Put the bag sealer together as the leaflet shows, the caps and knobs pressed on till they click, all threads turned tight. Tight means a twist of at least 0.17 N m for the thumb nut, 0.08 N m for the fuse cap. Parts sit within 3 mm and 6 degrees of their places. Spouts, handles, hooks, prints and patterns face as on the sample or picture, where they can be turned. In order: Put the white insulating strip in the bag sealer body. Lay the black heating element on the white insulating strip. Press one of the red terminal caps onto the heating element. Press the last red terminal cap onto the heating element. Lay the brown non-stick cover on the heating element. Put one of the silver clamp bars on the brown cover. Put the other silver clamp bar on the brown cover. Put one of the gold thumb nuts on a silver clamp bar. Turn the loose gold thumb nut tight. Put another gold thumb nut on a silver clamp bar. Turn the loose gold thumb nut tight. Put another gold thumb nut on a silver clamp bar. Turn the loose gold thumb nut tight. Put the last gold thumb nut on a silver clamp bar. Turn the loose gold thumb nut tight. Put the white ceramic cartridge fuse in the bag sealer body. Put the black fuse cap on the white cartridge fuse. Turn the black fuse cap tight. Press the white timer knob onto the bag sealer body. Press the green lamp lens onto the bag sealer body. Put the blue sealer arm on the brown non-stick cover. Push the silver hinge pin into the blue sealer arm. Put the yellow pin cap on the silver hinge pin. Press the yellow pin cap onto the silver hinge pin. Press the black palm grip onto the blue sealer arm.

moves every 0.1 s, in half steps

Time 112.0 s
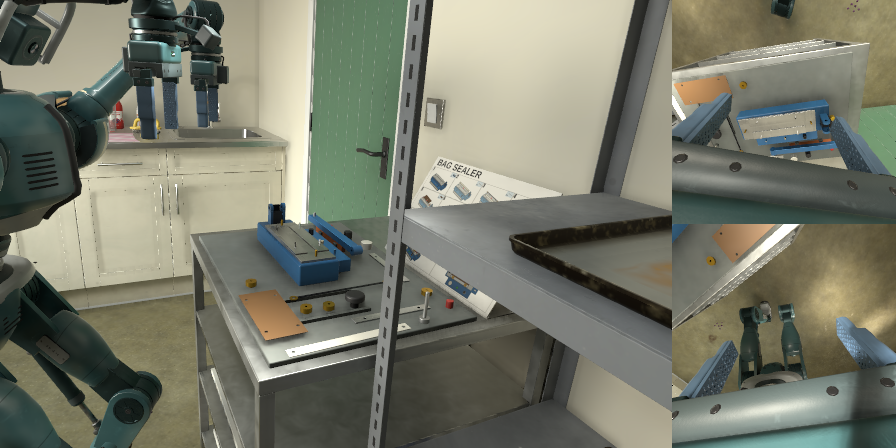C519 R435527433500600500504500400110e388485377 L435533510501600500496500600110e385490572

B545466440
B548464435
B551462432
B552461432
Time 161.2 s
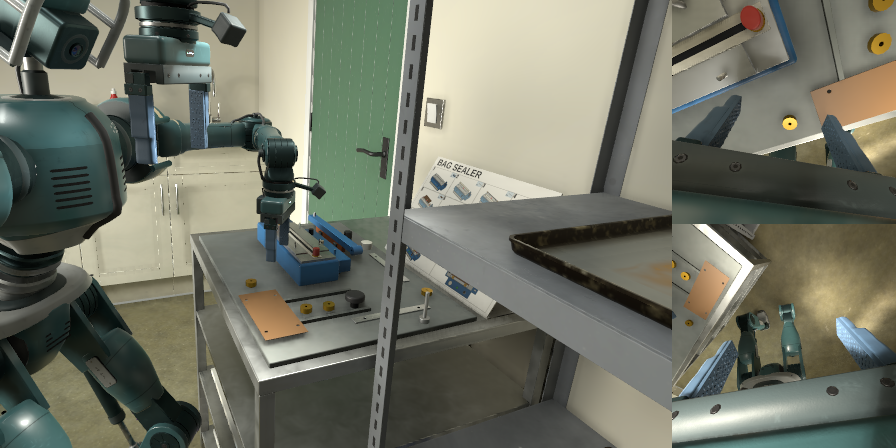C519 R453527394500600500479500402110e393485349 L474598487500600500480500402090e451543560

L504510450500538500500e534498461
L504510450498538499500e530500460
L504510450498536499500
L502510449500536500500
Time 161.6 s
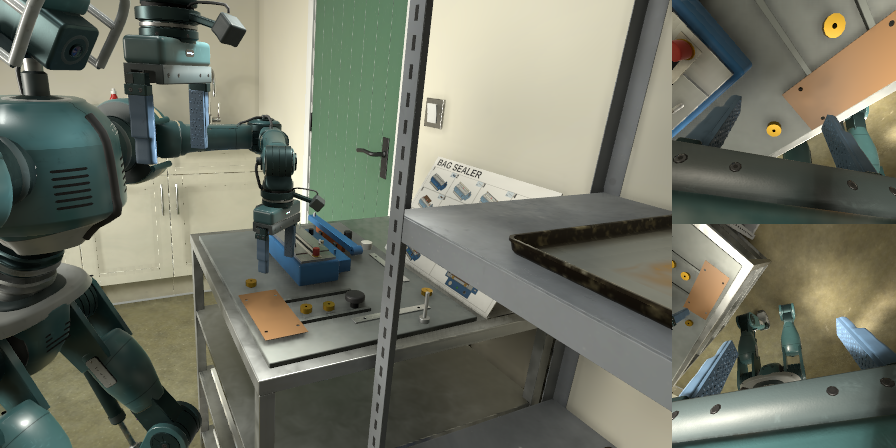C519 R453527394500600500479500402110e393485349 L475600477500600499453500412090e458543551

L502510449500536500500
L504512450500538500500
L504514450500538500500
L504514450500536500500
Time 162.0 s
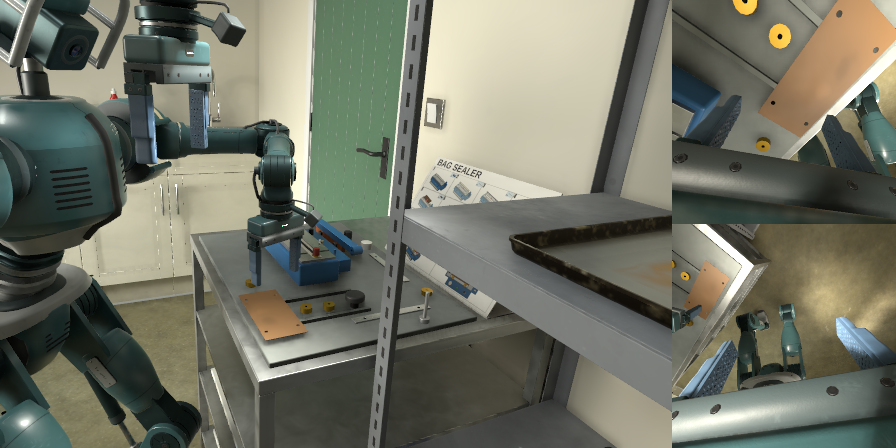C519 R453527394500600500479500402110e393485349 L475603465500600500430500428090e464544540

L504516450500536500500
L502518452497536500500
L501520456497532500500
L502522462500528500500
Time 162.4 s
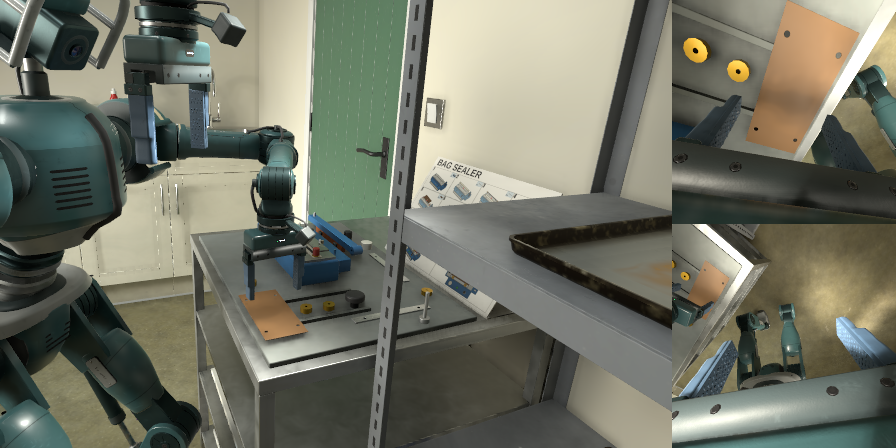C519 R453527394500600500479500402110e393485349 L476606455500600499414499449090e468547531

L503524476500518500500
L502520489500508500500
L500512497
hold
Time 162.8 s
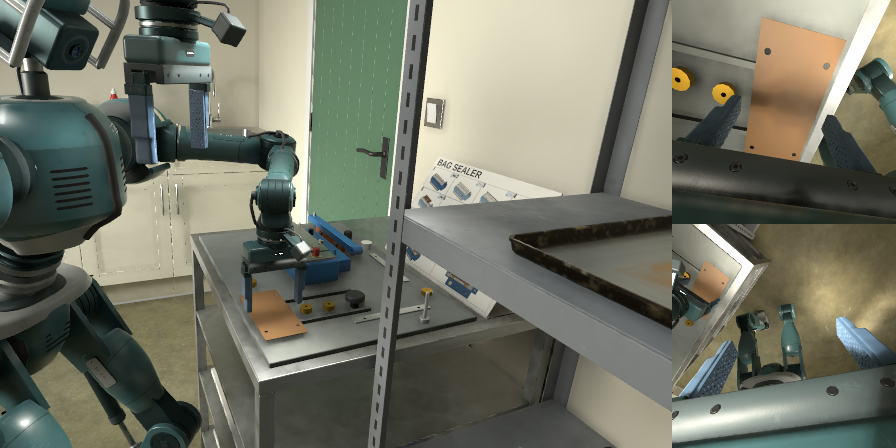C519 R453527394500600500479500402110e393485349 L476610451499600500410499457090e469549527

hold
hold
hold
L500508500498500499500
L498514499
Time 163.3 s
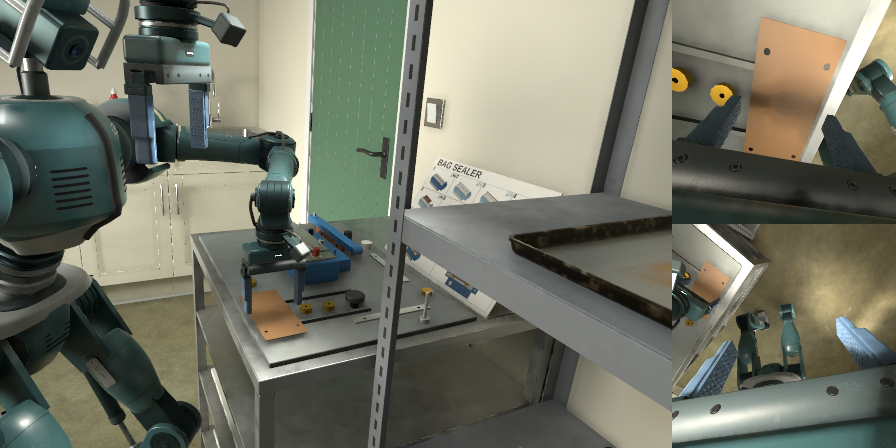C519 R453527394500600500479500402110e393485349 L476612451500600499410499457090e468549527

L497520500
L497520500500502500500
L500516500
L501512498
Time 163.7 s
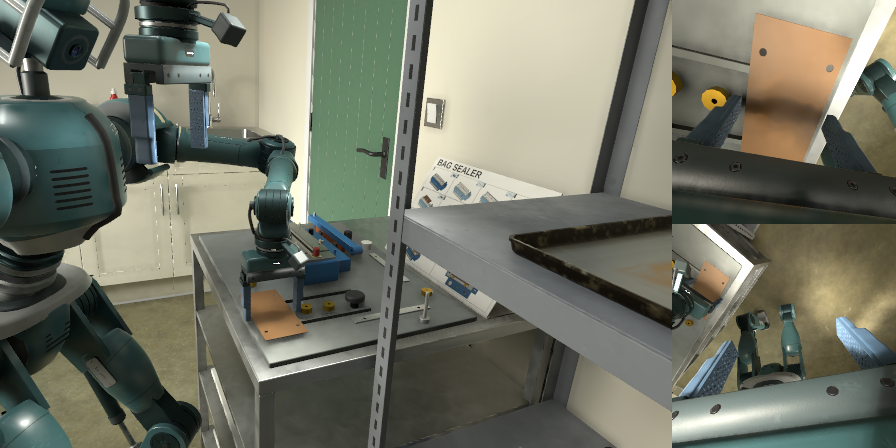C519 R453527394500600500479500402110e393485349 L476615451500600499410499457090e468551527

hold
hold
L500500500501500498460
L500500500501500498460
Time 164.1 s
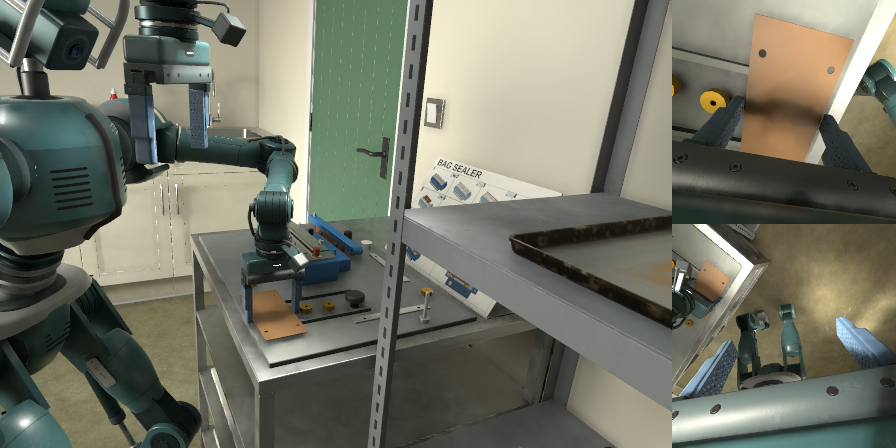C519 R453527394500600500479500402110e393485349 L476616451501600499410500457082e468551527

L500500500500500500460
L500500500500500500490
L500500500500500500490
L500500500500500500490
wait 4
L499488502
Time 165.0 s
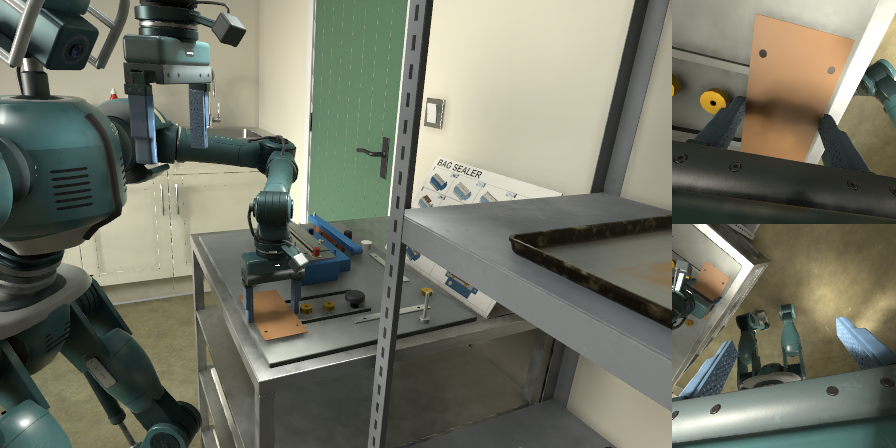C519 R453527394500600500479500402110e393485349 L476616451500600499410500457081e468551527

L499472502
L500450500e502468504
L503434503
L506432518500500503500
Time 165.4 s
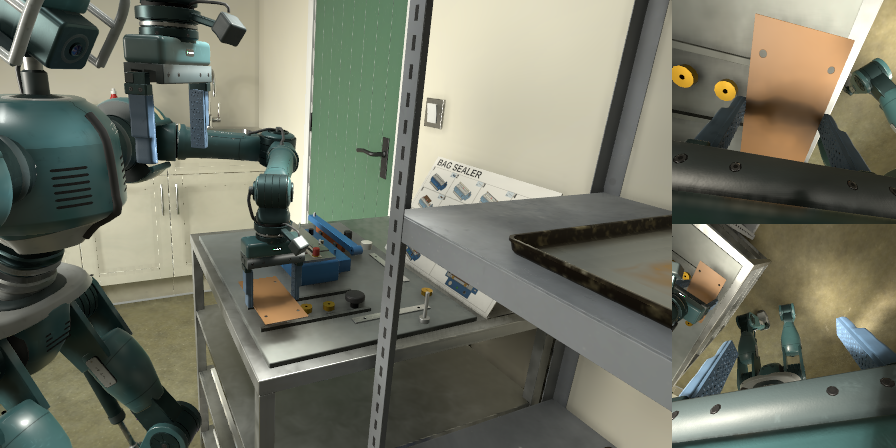C519 R453527394500600500479500402110e393485349 L476606452501600499410500457081e469546528

L506442539
L506454566
L508466589
L511478597
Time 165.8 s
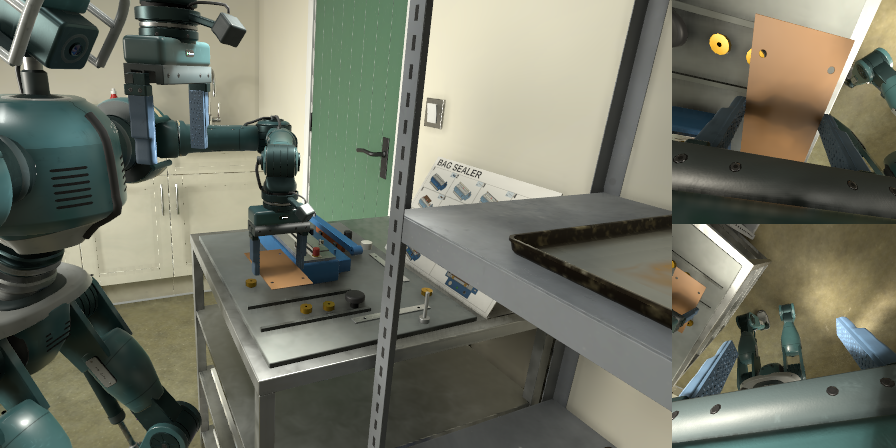C519 R453527394500600500479500402110e393485349 L477596465500600499410499457081e464541540

L513484598503500500500
L513488601
L512492603
L510496601500500500500
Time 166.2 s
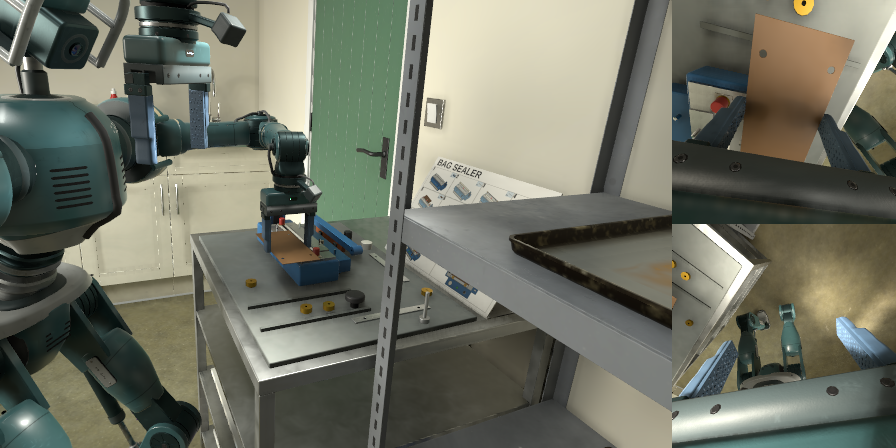C519 R453527394500600500479500402110e393485349 L480593487500600500410500457081e453541558

L510496599
L511498597
L513500598
L511504591
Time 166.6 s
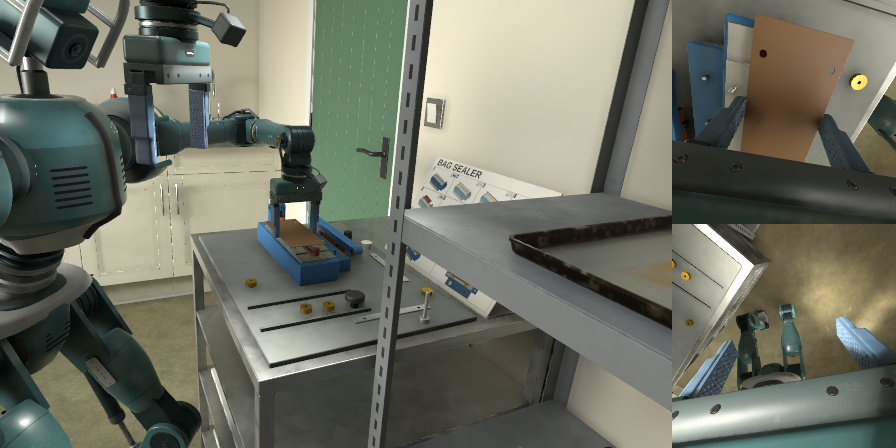C519 R453527394500600500479500402110e393485349 L483593508500600500409500457081e439542571

L510508577
L506512551
L503514524500500500500
L501510508
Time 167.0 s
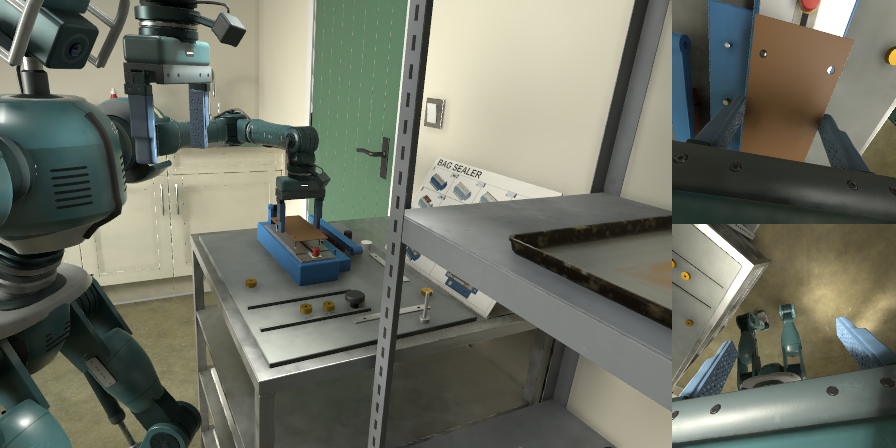C519 R453527394500600500479500402110e393485349 L484595520500600500409500457081e432542575

L500504503
hold
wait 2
L500504497
L500508497501500498500
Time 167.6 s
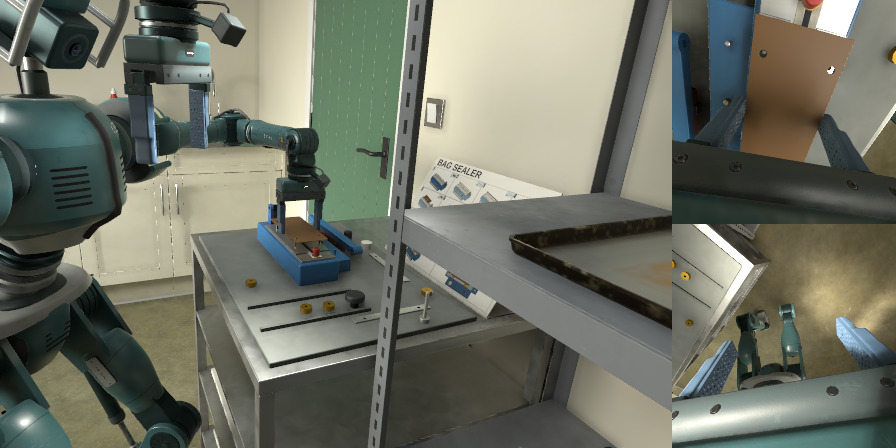C519 R453527394500600500479500402110e393485349 L484596520500600500409500457081e432543576

L500508497
L500506500
L500506500
L500508500
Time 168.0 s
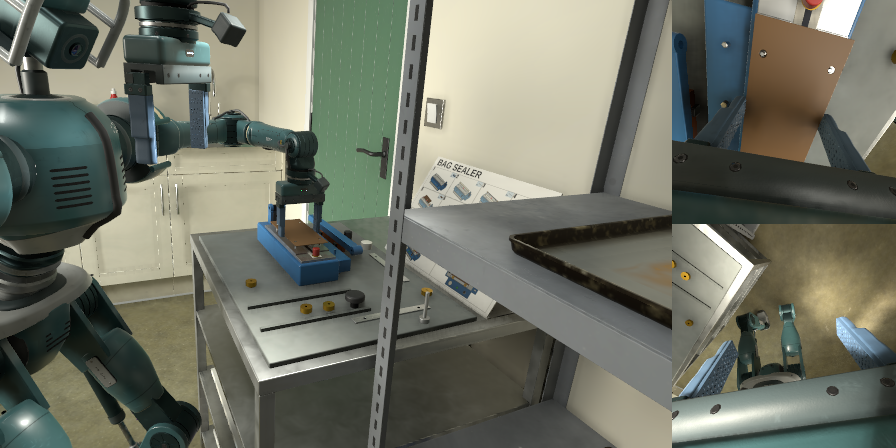C519 R453527394500600500479500402110e393485349 L484598520501600500409501457081e432543576

L500512500
L500518500
L500518500
L500514500
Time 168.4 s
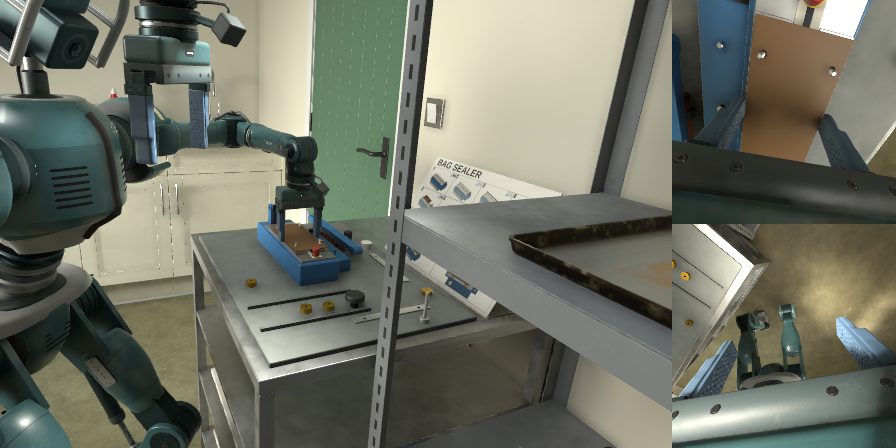C519 R453527394500600500479500402110e393485349 L484601520501600500409501458081e432544575

L500508500
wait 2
L500504500501500498500
L501502498501500498510
L501502498501500498508
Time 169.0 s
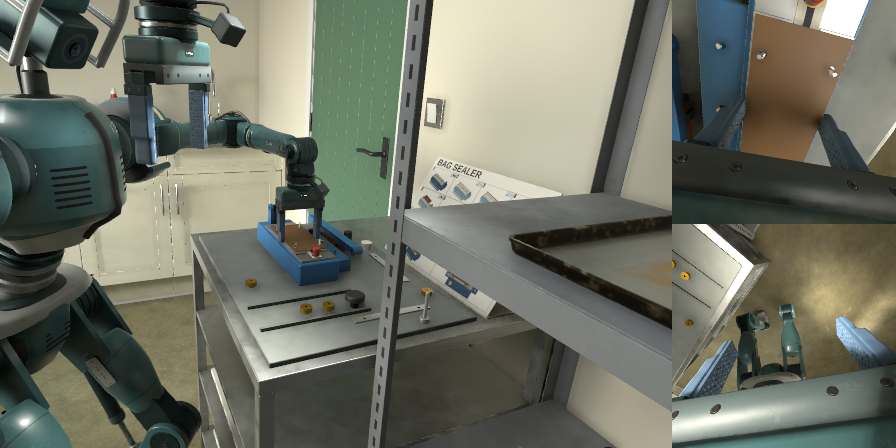C519 R453527394500600500479500402110e393485349 L484601520501600500409501458082e432544575

hold
L500500500501500498500
hold
hold
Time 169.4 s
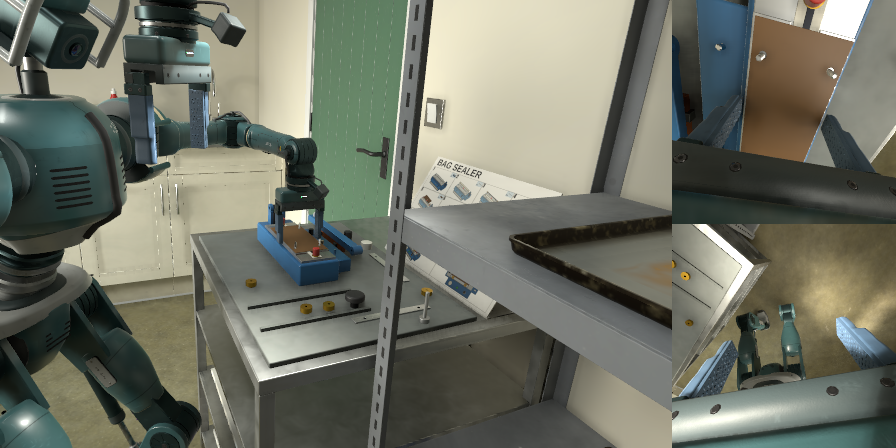C519 R453527394500600500479500402110e393485349 L484601520501600501409502458089e432544575

L500486500
L500472500
Re500502500 L498452499e500484500
L501440496500502500500e505482497
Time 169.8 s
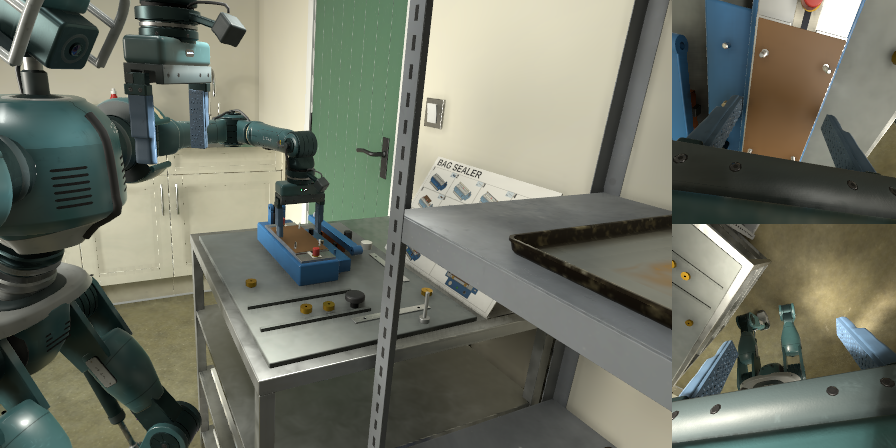C519 R453527394500600500479500402110e393485349 L484596520502600501409502458089e432542575

L510450488500510500500e518488489
L521472476500518500460e531492479
L529490464500526500460e541492472
L537498455500534500460
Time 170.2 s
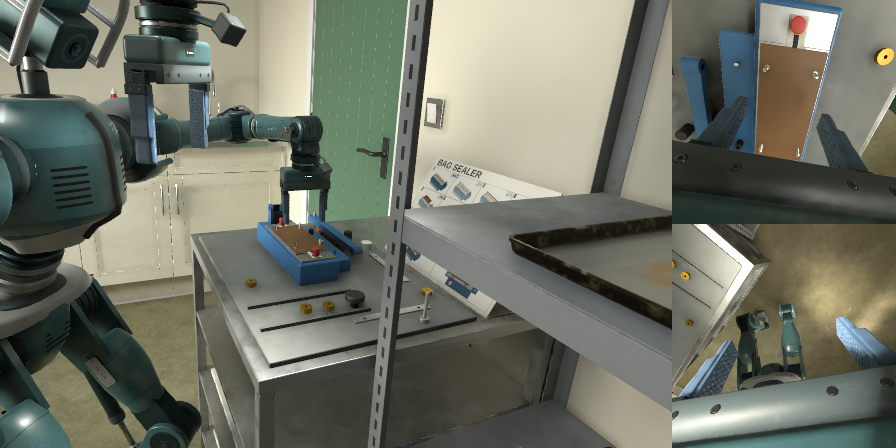C519 R453527394500600500479500402110e393485349 L488588515502600501405502469073e438540572

L541504453500536500460
L542506452500536500464
L540508450500538500500
L540510450500538500500
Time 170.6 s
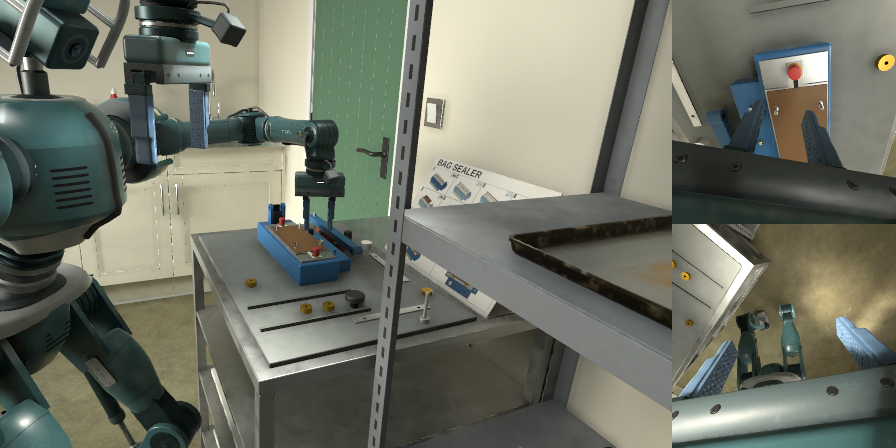C519 R453527394500600500479500402110e393485349 L497589505501600500400501497037e448540563

L540512450500538500500
L542512452500536500500
L542512452500536500500
L540514450500538500500
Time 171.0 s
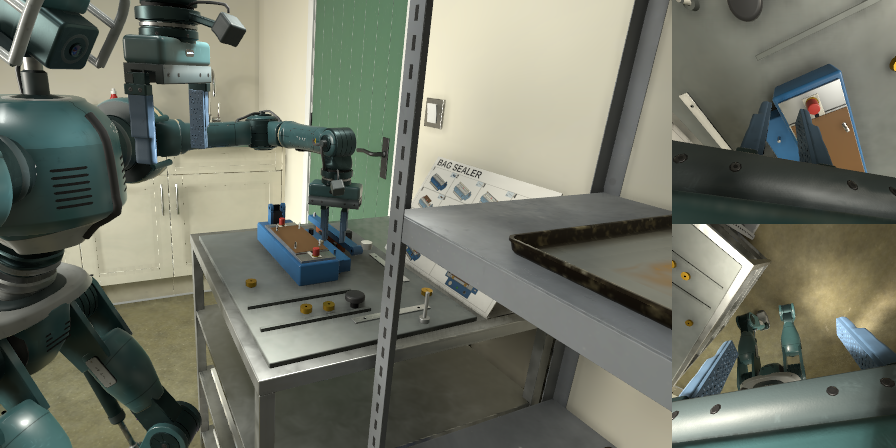C519 R453527394500600500479500402110e393485349 L506592494501600500403501525028e457541552

L540514450500538500500
L540514450500538500500
L540516450500536500500
L540518450500538497500
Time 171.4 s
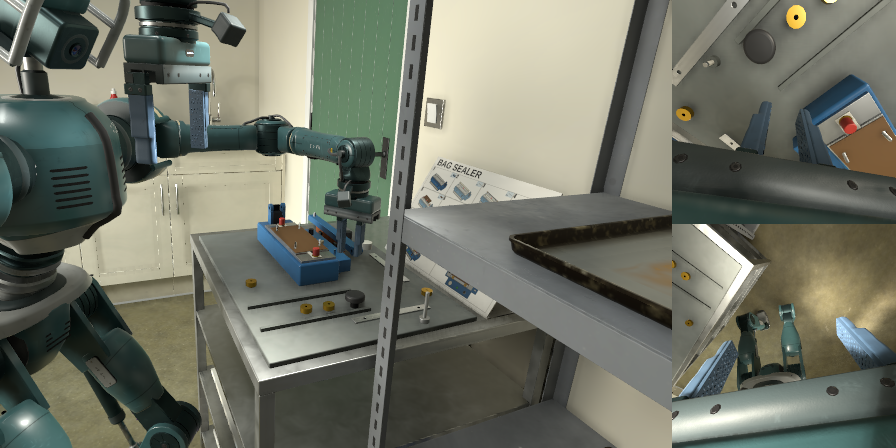C519 R453527394500600500479500402110e393485349 L514595483500600500414500551028e464542540

L542518452500538497500
L542518452500538500500
L540520450500536500500
L540524450500536500500
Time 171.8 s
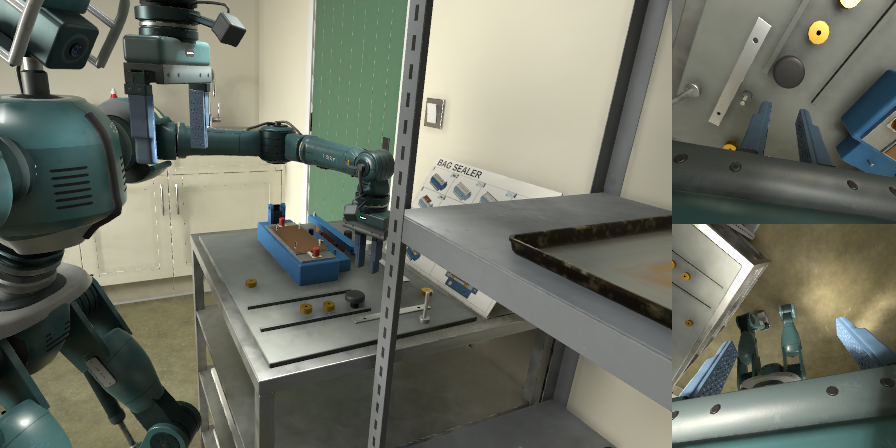C519 R453527394500600500479500402110e393485349 L523599472501600500431500573028e469544525

L539528452500538500500
L538532453500536500500
L534538458498530499500
L526542467498524499500
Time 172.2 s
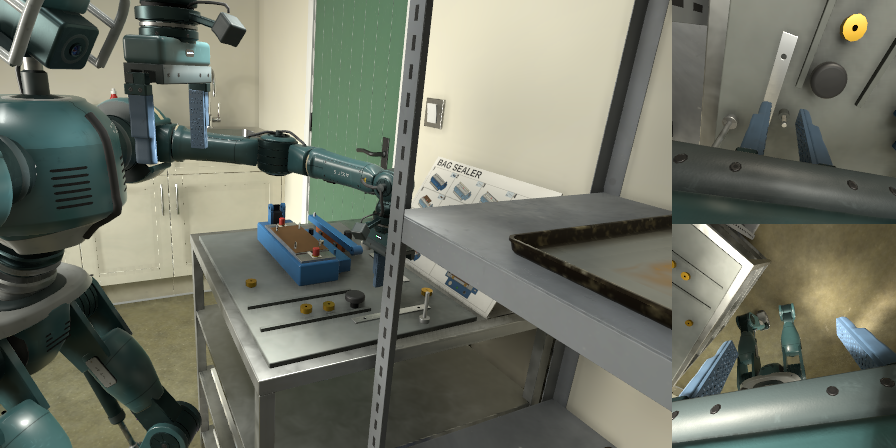C519 R453527394500600500479500402110e393485349 L531606462500600500453500588028e471547507

L517538483501514498500
L508530494501506498500
L501518498
hold
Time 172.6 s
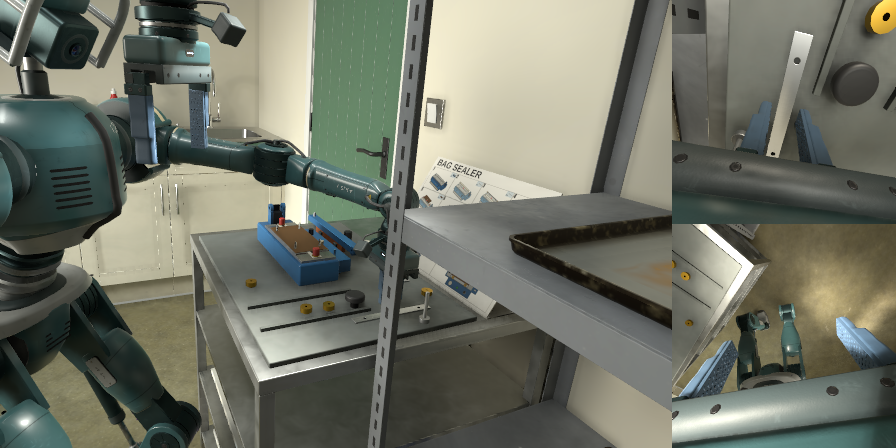C519 R453527394500600500479500402110e393485349 L533613460500600500459500591028e470550501

hold
hold
hold
L499508502
L499518502
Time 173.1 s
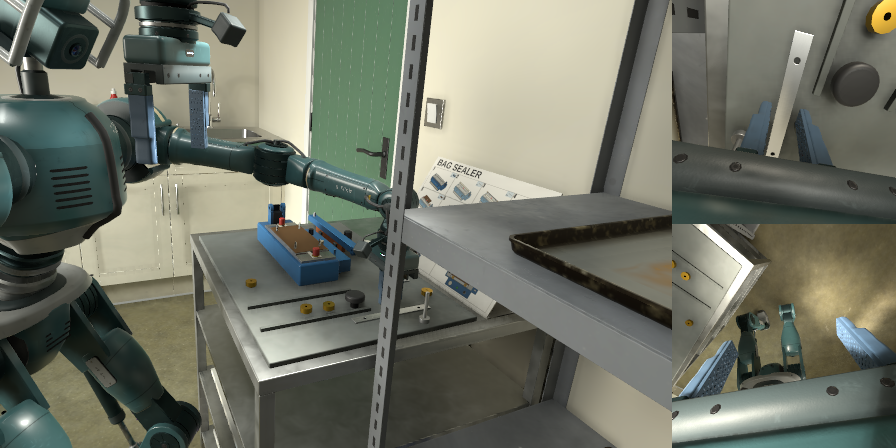C519 R453527394500600500479500402110e393485349 L533614460501600500458500591028e470551501

L499522502
L500522500
L500518500
L500514500
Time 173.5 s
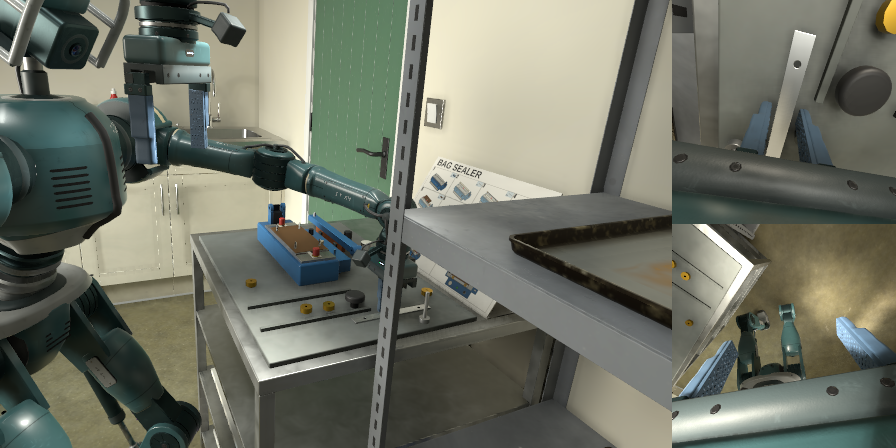C519 R453527394500600500479500402110e393485349 L533618460501600500459500591028e470553501

hold
hold
L500510500500500500472
hold
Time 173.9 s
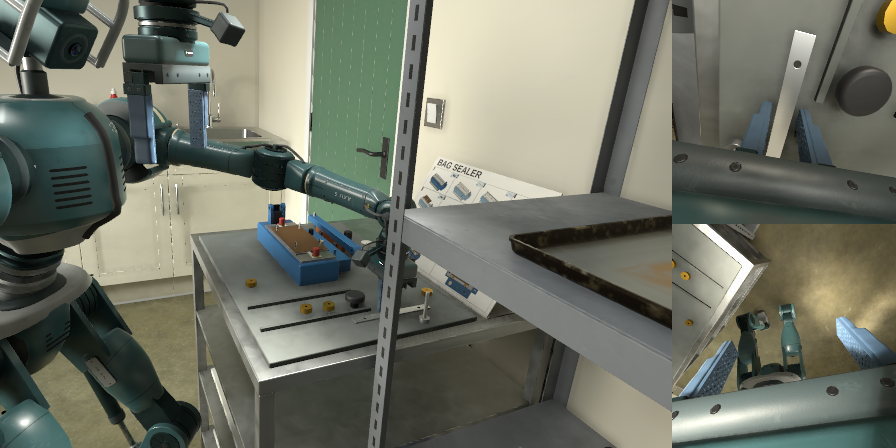C519 R453527394501600500479500402110e393485349 L533618460501600500459501591025e470553501

hold
L500510500
hold
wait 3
L500498500
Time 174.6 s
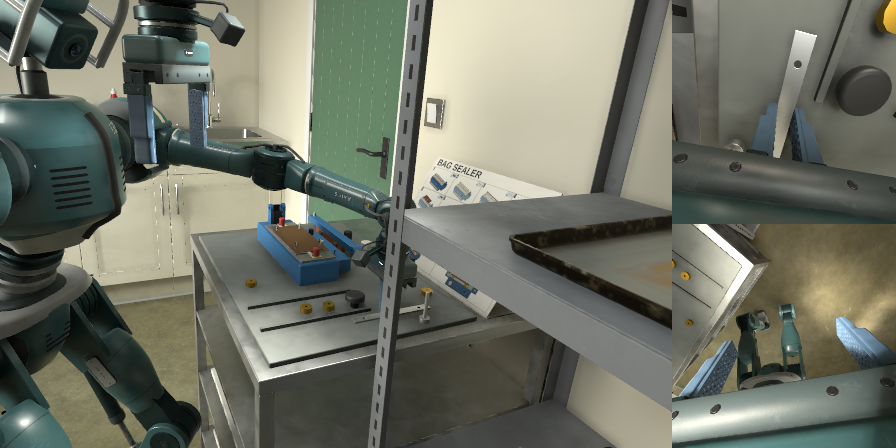C519 R453527394500600500479500402110e393485349 L533618460501600500459501591017e470553501

L500482500
L502450501
L499424502500498500500
L489424509500492500500
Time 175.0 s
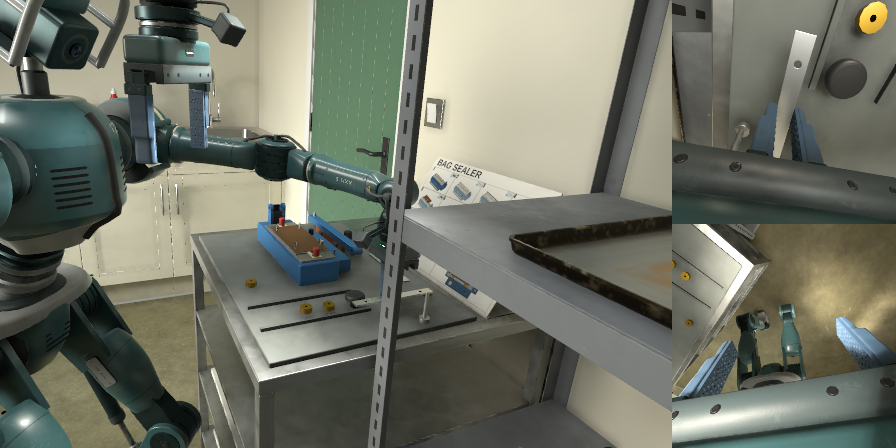C519 R453527394500600500479500402110e393485349 L533606460501600500457501590017e471548503

L480438520500484500500
L468454533499474502500
L459466541499468502500
L455478546500464500500
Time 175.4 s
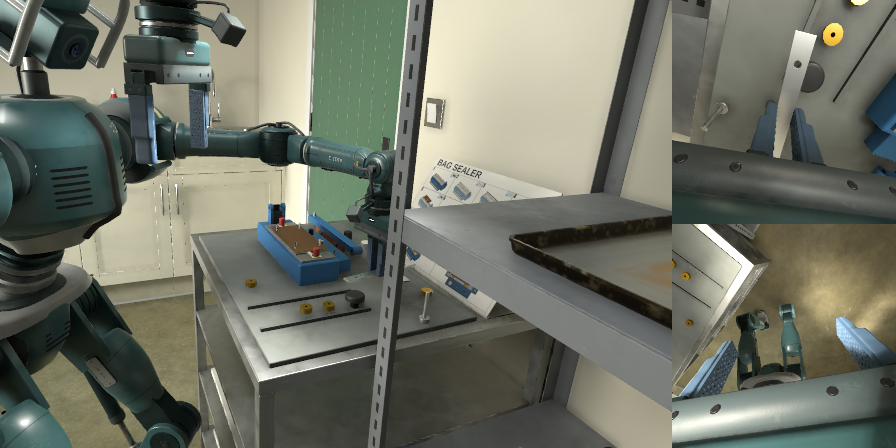C519 R453527394500600500479500402110e393485349 L526597468501600500440501580017e470543518

L455484546502464501500
L455488546500462503500
Re499500502 L454490544499462502500e481490568
L452492546500462500500
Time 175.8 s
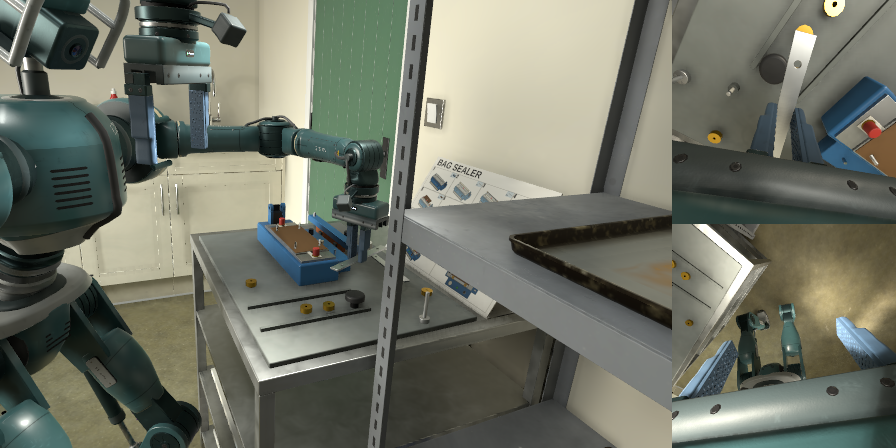C519 R453527394500600500479500402110e393485349 L516594478501600500420501560017e467541534

L454494547500464500500
L455496546499464502500
L455496546499462502500
L455496546502462501500
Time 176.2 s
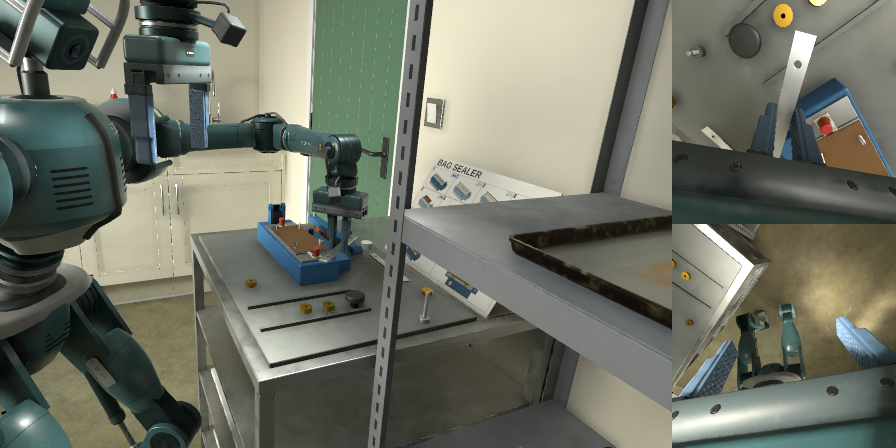C519 R453527394500600500479500402110e393485349 L506593488501600500407501536017e461541547

L455496546502462501500
L455498546500464500500
L454500547500464500500
L455500546499462502500
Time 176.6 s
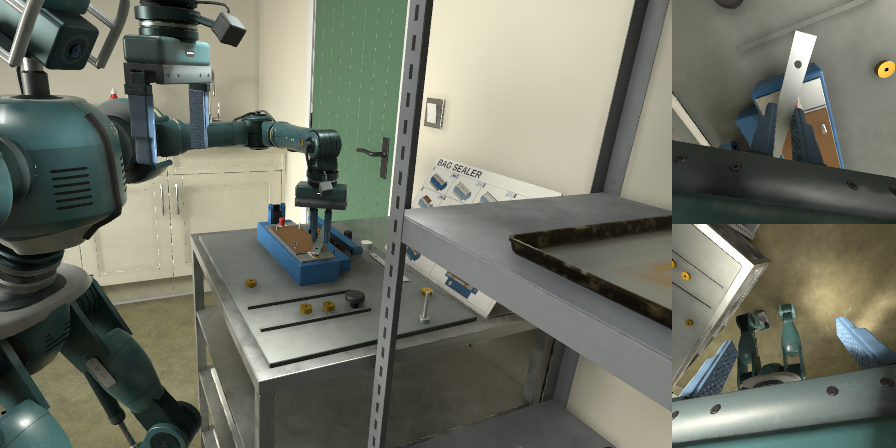C519 R453527394500600500479500402110e393485349 L496593498501600500400501509017e453541558

L455498543499462502500
L454498544500464500500
L455500546502464501500
L455502546502464501500
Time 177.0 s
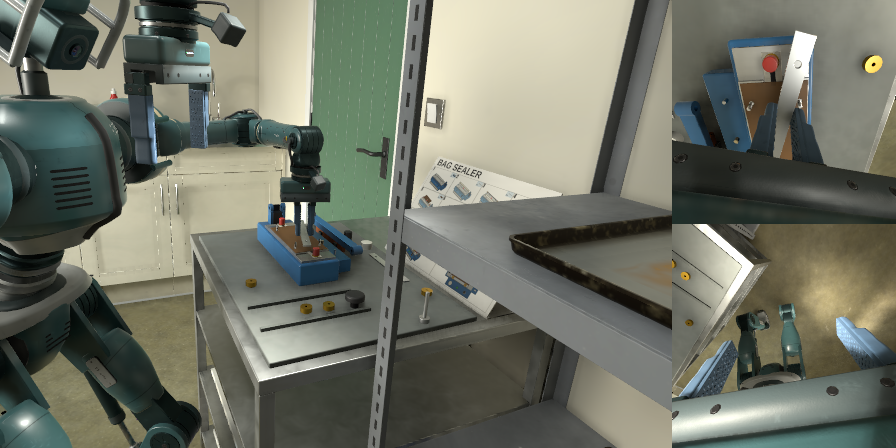C519 R453527394500600500479500402110e393485349 L486593508501600500402501481017e443542568

L456502544500464500500
L460502540500468500500
L467504532499474502500
L478508523499482502500
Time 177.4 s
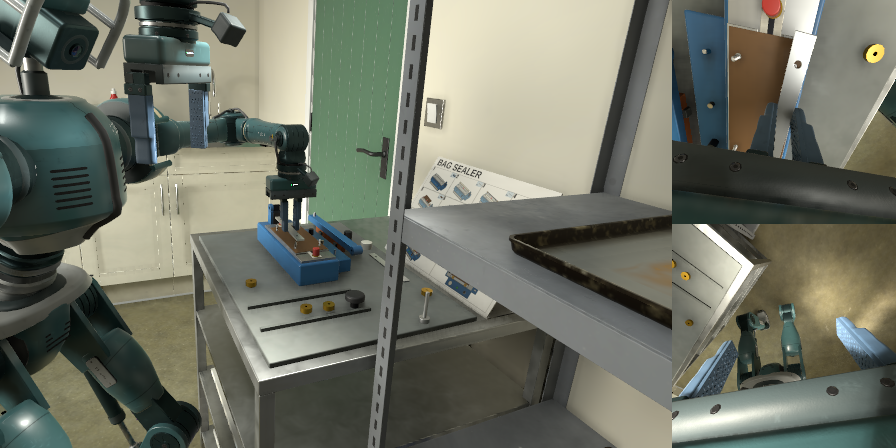C519 R453527394500600500479500402110e393485349 L478593516501600500408501460017e433542575

L488510514500488500500
L495508506
hold
hold
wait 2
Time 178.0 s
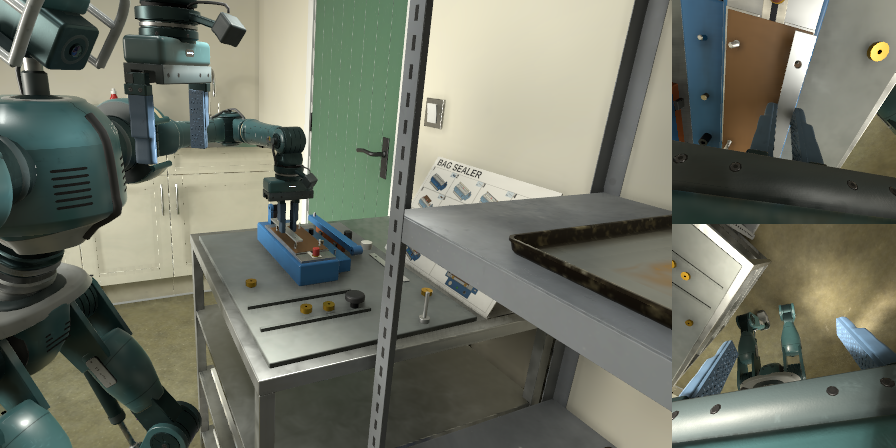C519 R453527394500600500479500402110e393485349 L477595517501600500410501457017e430542577

L501502498
L501506498503500500500
L500510500
L500510500
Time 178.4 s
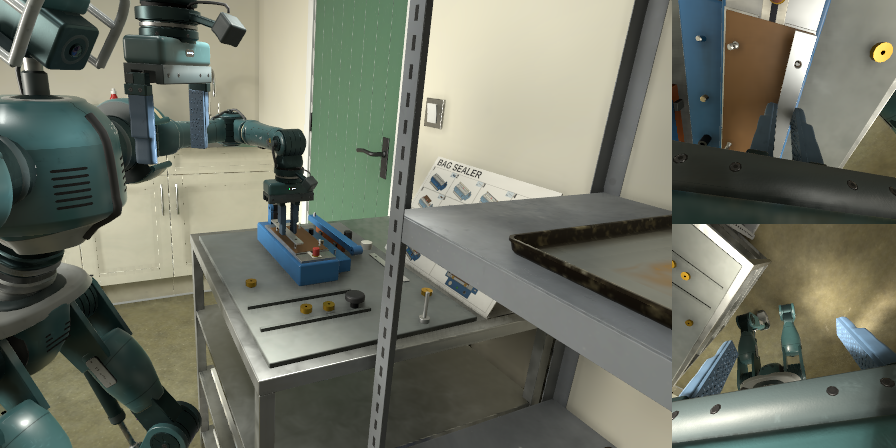C519 R453527394500600500479500402110e393485349 L477596517501600501410501457017e431543576

L500514500
L500516500
L500518500
L500518500
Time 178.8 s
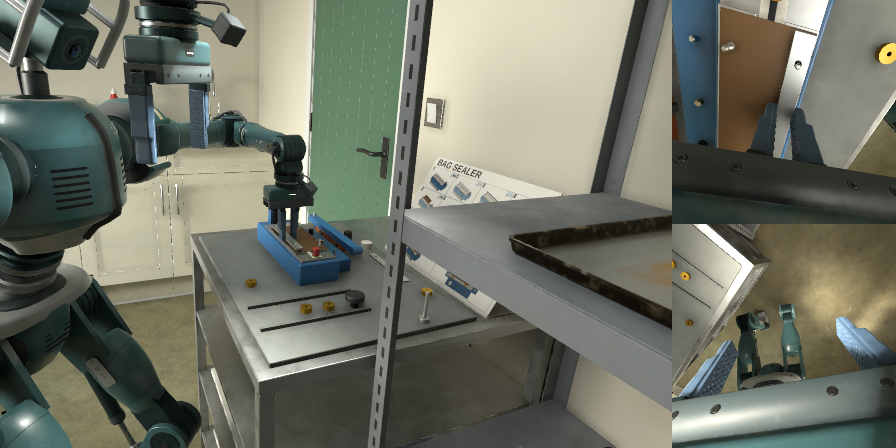C519 R453527394500600500479500402110e393485349 L477600517501600501410501457017e431543576

hold
hold
L500502500
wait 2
L500502500500500500510
L500502500500500500508
